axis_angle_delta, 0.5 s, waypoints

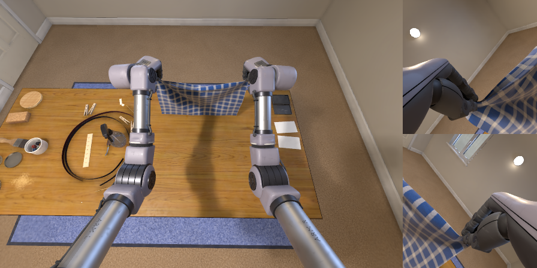R 738 -194 351, 31 0 -95, 88 37 28, 0, tips 12 40 124, 21 50 126, 5 51 125, -11 47 122, -28 49 109. L 741 187 352, 31 0 -95, -88 37 -29, 0, tips 13 -39 124, 21 -51 126, 5 -51 126, -11 -47 122, -28 -48 109. Base. Head 0 66. Camera 219 0 910, 41 0 -91, 0 -100 0

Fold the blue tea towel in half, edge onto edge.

right position: 0.0 0.0 0.0; thumb: 0.8 3.9 -2.2; index: -0.2 -2.3 -1.2; middle: 0.0 -1.2 -0.6; ring: 0.0 0.0 0.0; little: 0.0 0.1 0.0
left position: 0.0 0.0 0.0; thumb: 0.8 -3.8 -2.1; index: -0.2 2.4 -1.2; middle: 0.0 1.3 -0.7; ring: 0.0 0.0 0.0; little: 0.0 0.0 0.0
base: 0.0 0.0 0.0
